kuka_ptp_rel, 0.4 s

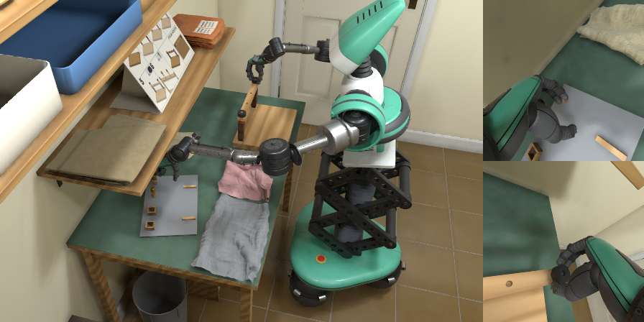R joints 61 54 -42 124 38 -109 79, 503 -249 177, 2 1 -100, 82 -58 1, 31, tips 17 22 125, 25 67 126, 7 70 125, -10 43 56, -22 42 51. L joints 96 44 -98 57 96 -41 -4, 707 321 66, 0 0 -100, -96 26 0, 47, tips 15 -16 125, 23 -77 125, 6 -78 125, -10 -40 66, -21 -39 60. Torso joints 198. Base. Camera 133 1469 1286, 18 -72 -67, -97 -25 0

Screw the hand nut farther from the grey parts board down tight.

R: PTP_REL {A1 0.04, A2 -0.13, A3 -0.12, A4 -0.11, A5 -0.14, A6 0.01, A7 -0.01}
R: GRIP(44.4)
R: SET_thumb({thumb_x -0.3, thumb_y -7.9, thumb_z 0.3})
R: SET_index({index_x 0.2, index_y 9.4, index_z 0.1})
R: SET_middle({middle_x 0.0, middle_y 7.7, middle_z 0.2})
R: SET_ring({ring_x 0.1, ring_y -0.8, ring_z 2.1})
R: SET_little({little_x -0.4, little_y -1.0, little_z 1.0})
L: PTP_REL {A1 -0.06, A2 0.02, A3 0.05, A4 -0.08, A5 0.10, A6 0.01, A7 -0.15}
L: GRIP(47.6)
